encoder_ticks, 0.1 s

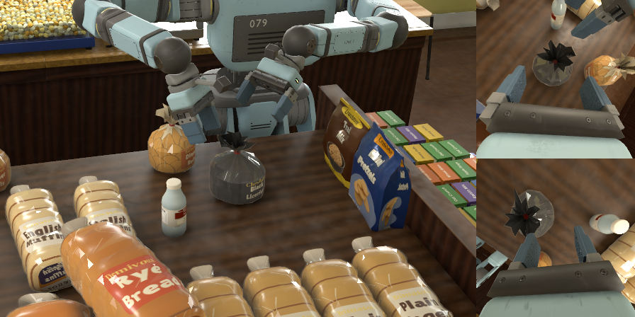R joints 109 46 -106 67 -65 72 -31, 771 -410 180, 29 32 -90, 75 -66 0, 60. L joints 94 -11 -79 51 83 -53 5, 722 -268 198, 38 -64 -67, -86 -52 0, 94. Torso joints 441. Camera 2099 -785 941, -81 28 -51, 30 95 4
3293,2577,847,2808,1314,2865,1694,60,3120,1918,1151,2629,2995,1449,2101,94,441

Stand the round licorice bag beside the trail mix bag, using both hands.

3278,2562,873,2779,1342,2907,1585,63,3119,1913,1152,2620,2996,1450,2096,94,441
